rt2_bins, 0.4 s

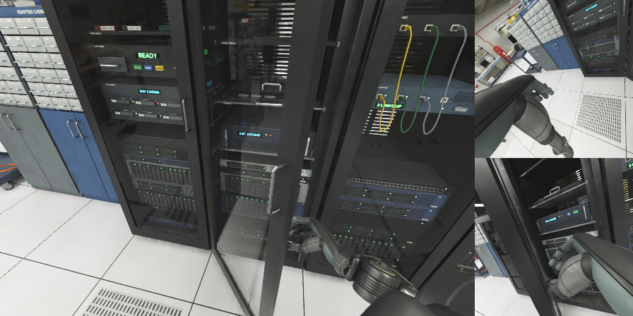R 413 -403 783, 71 49 -51, 68 -68 28, 28, tips 18 33 148, 25 79 149, 5 78 149, -15 79 144, -33 82 130. L 443 406 1183, 0 0 -100, -100 0 0, 114, tips 18 13 147, 25 -124 148, 5 -124 149, -15 -125 145, -33 -123 122. Camera 127 -48 1331, 72 -45 -53, -53 -85 0

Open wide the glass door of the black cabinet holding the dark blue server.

0 139 193 125 141 118 153 191 127 128 128 128 128 128 128 128 128 128 128 128 128 128 128 128 128 128 128 128 128 0 128 128 128 128 128 128 128 128 128 128 128 128 128 128 128
